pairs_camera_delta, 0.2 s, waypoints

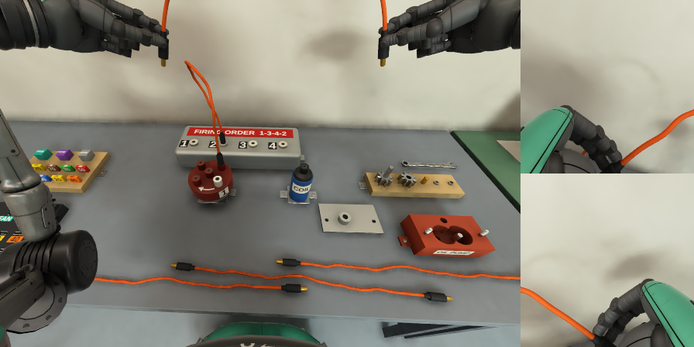R 203 -214 332, -87 9 49, 28 -72 63, 8, tips 14 33 124, 24 55 125, 6 57 125, -10 43 56, -22 42 51. L -166 -221 345, 88 14 45, 21 73 -65, 8, tips 15 -33 125, 24 -55 126, 5 -57 126, -10 -43 56, -22 -42 50. Base. Camera 498, 0 -66 -75

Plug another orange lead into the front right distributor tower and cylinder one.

R: position x=+2 y=+0 z=+0 rotation rx=+0.0 ry=-0.1 rz=+0.1 grip=-8 thumb thumb_x=+3 thumb_y=+25 thumb_z=-10 index index_x=-3 index_y=-12 index_z=-5 middle middle_x=-1 middle_y=-12 middle_z=-6 ring ring_x=+0 ring_y=-1 ring_z=+0 little little_x=+0 little_y=+0 little_z=+0 | L: position x=+2 y=+0 z=+0 rotation rx=+0.0 ry=-0.1 rz=+0.0 grip=-8 thumb thumb_x=+3 thumb_y=-28 thumb_z=-11 index index_x=-3 index_y=+13 index_z=-5 middle middle_x=+0 middle_y=+14 middle_z=-7 ring ring_x=+0 ring_y=+1 ring_z=+0 little little_x=+0 little_y=+0 little_z=+0 | base forward=-1 left=+38 turn_left=+0.1
